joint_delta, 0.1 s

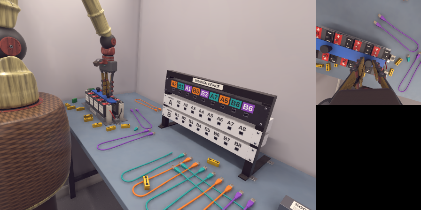R joints -12 5 38 103 1 33 1, 491 103 149, 0 0 -100, 19 -98 0, 26. Torso joints 316. Base. Camera -89 -748 440, 73 60 -33, 65 -75 9

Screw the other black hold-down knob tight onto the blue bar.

R500502501500498497801487 B500500500
